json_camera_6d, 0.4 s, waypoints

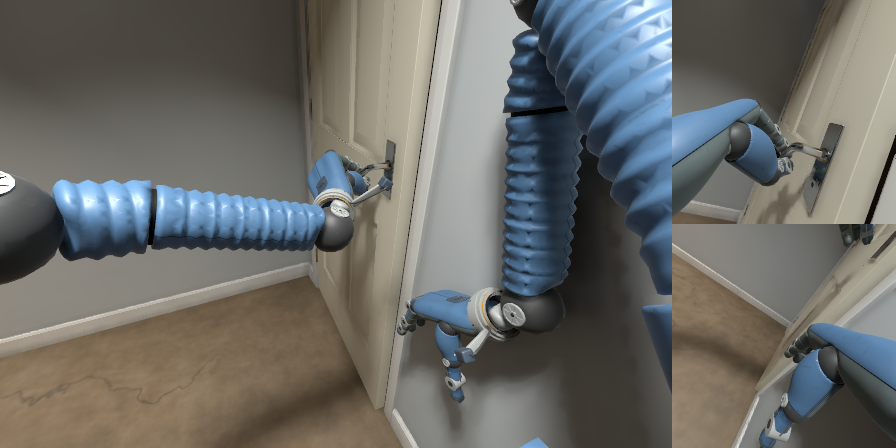R 216 305 695, 0 87 50, -40 -45 80, 154, tips 26 -17 196, 37 167 199, 7 168 200, -22 168 194. L 66 -124 815, 52 -5 85, 61 72 -33, 5, tips 29 -62 196, 37 -89 201, 7 -98 199, -22 -86 194. Head -23 29. Camera 1268, 0 -87 -50
{"right": {"position": [0.216, 0.305, 0.695], "rotation": [-0.918, 0.196, -0.344, -0.396, -0.454, 0.798], "gripper": 0.154, "thumb": [0.026, -0.017, 0.196], "index": [0.037, 0.167, 0.199], "middle": [0.007, 0.168, 0.200], "ring": [-0.022, 0.168, 0.194]}, "left": {"position": [0.066, -0.124, 0.815], "rotation": [0.600, -0.690, -0.406, 0.606, 0.723, -0.332], "gripper": 0.005, "thumb": [0.029, -0.062, 0.196], "index": [0.037, -0.089, 0.201], "middle": [0.007, -0.098, 0.199], "ring": [-0.022, -0.086, 0.194]}, "head": [-0.408, 0.512]}

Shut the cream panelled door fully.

{"right": {"position": [0.216, 0.305, 0.695], "rotation": [-0.918, 0.196, -0.344, -0.396, -0.455, 0.797], "gripper": 0.154, "thumb": [0.026, -0.017, 0.196], "index": [0.037, 0.167, 0.199], "middle": [0.007, 0.168, 0.200], "ring": [-0.022, 0.168, 0.194]}, "left": {"position": [0.115, -0.127, 0.827], "rotation": [0.582, -0.715, -0.387, 0.648, 0.695, -0.310], "gripper": 0.000, "thumb": [0.032, -0.088, 0.186], "index": [0.035, -0.068, 0.193], "middle": [0.008, -0.084, 0.195], "ring": [-0.022, -0.086, 0.194]}, "head": [-0.408, 0.513]}
